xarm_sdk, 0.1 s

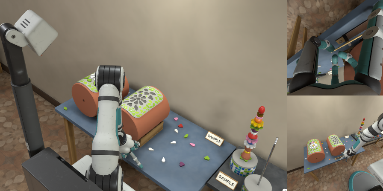R 476 259 22, 45 2 -89, 89 2 45, 17, tips 0 -16 132, 110 -36 132, 10 13 133, -10 13 132, -109 -36 133. Base. Camera -403 -521 1298, 62 50 -61, 65 -76 4
arm.set_servo_cartesian([476.0, 259.1, 21.5, 153.0, -0.3, 91.6])
arm.set_gripper_position(91)
arm.move_thumb(0.0, -16.2, 132.5)
arm.move_index(110.3, -35.6, 131.6)
arm.move_middle(9.8, 13.0, 132.8)
arm.move_ring(-10.2, 13.4, 132.3)
arm.move_little(-108.6, -35.5, 133.0)
base.move(0.0, 0.0, 0.0)

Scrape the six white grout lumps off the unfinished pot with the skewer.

arm.set_servo_cartesian([476.0, 259.3, 21.6, 152.9, -0.3, 91.6])
arm.set_gripper_position(93)
arm.move_thumb(0.0, -16.0, 132.2)
arm.move_index(113.0, -36.6, 129.3)
arm.move_middle(9.8, 13.1, 132.8)
arm.move_ring(-10.9, 13.6, 132.5)
arm.move_little(-112.7, -36.6, 128.9)
